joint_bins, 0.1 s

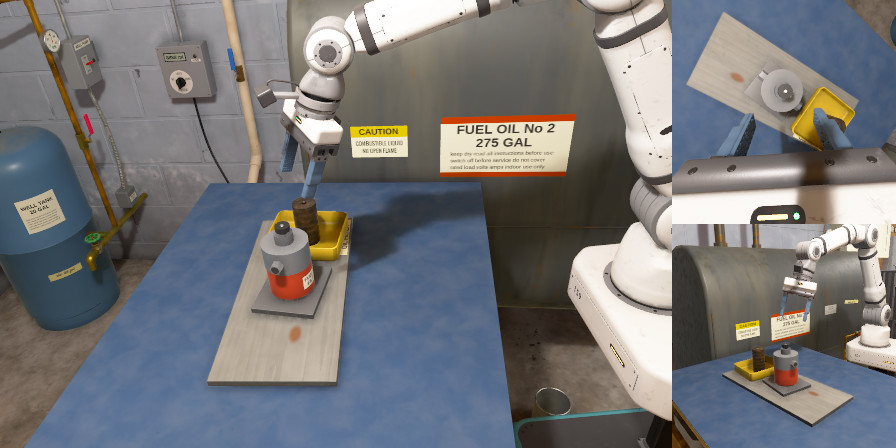R joints 7 20 88 0 53 143, 666 -77 262, 34 -4 -94, 45 -87 20, 70. Torso joints 472. Camera 592 709 679, 2 -84 -55, -99 4 -9

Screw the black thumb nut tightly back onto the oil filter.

done
